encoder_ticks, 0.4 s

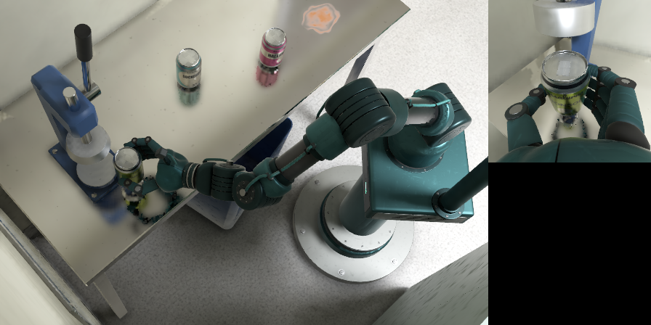R joints -30 42 98 44 -17 124, 776 181 985, 91 -24 -34, -26 -97 0, 60, tips 0 -45 144, 35 31 146, 12 33 146, -12 34 146, -35 33 146. Camera 611 726 2373, -7 -38 -92, -100 -3 8
1704,2525,3160,2550,1860,3461,60,0,-45,144,35,31,146,12,33,146,-12,34,146,-35,33,146

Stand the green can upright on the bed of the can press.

1754,2576,3039,2495,1887,3384,46,0,-35,144,35,29,145,12,29,146,-12,29,146,-35,28,146
